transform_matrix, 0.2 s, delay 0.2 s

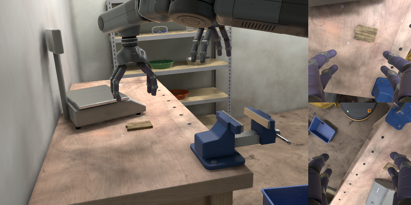R 617 7 278, 0 0 -100, 0 100 0, 151, tips 22 -87 176, 22 87 176, -22 87 176, -22 -87 176. L 754 309 169, -2 0 -100, -37 -93 0, 118, tips 22 68 176, 22 -68 176, -22 -68 176, -22 68 176. Camera -66 954 447, 71 -64 -29, -68 -73 -6
right matrix: -1.000 0.000 0.001 0.617 0.000 1.000 -0.001 0.007 -0.001 -0.001 -1.000 0.278; gripper: 0.151; thumb: 0.022 -0.087 0.176; index: 0.022 0.087 0.176; middle: -0.022 0.087 0.176; ring: -0.022 -0.087 0.176
left matrix: 0.927 -0.374 -0.015 0.754 -0.374 -0.927 0.002 0.309 -0.015 0.004 -1.000 0.169; gripper: 0.118; thumb: 0.022 0.068 0.176; index: 0.022 -0.068 0.176; middle: -0.022 -0.068 0.176; ring: -0.022 0.068 0.176

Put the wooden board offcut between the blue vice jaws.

right matrix: -1.000 -0.001 0.000 0.617 -0.001 1.000 0.000 0.007 0.000 0.000 -1.000 0.278
left matrix: 0.882 -0.472 -0.003 0.798 -0.472 -0.882 -0.002 0.269 -0.002 0.003 -1.000 0.095; thumb: 0.022 0.069 0.177; index: 0.022 -0.069 0.176; middle: -0.022 -0.069 0.176; ring: -0.022 0.069 0.176
